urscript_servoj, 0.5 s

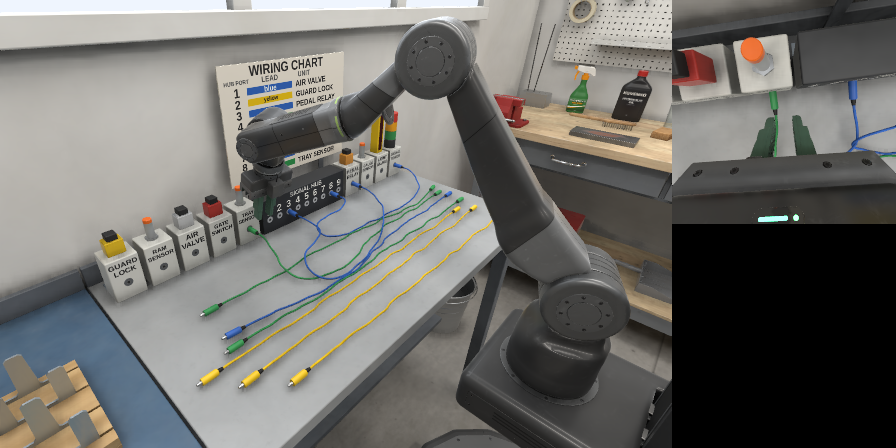R joints -21 47 64 -7 56 27, 705 152 102, 26 -1 -96, -4 -100 0, 21. Torso joints 420. Base. Camera 16 627 556, 59 -63 -51, -72 -69 1
servoj([-0.3631, 0.8117, 1.1124, -0.1253, 0.9742, 0.4637])
rq_move(205)
set_torso([0.420])
set_base([0.000, 0.000, 0.0000])

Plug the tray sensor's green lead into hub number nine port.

servoj([-0.2085, 0.6659, 1.3278, -0.1790, 0.9276, 0.6720])
set_base([0.000, 0.000, -0.0002])
